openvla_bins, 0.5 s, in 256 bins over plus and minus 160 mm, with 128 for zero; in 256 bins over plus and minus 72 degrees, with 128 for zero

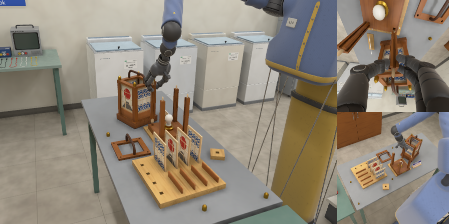R -77 -138 1587, -28 62 73, -86 17 -48, 13, tips 0 -18 176, 15 17 177, -15 19 178. Base. Camera 1620, 4 -91 -42

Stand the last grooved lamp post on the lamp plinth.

130 128 128 126 119 123 1 128 128 128 128 128 128 128 128 128 128 128 128
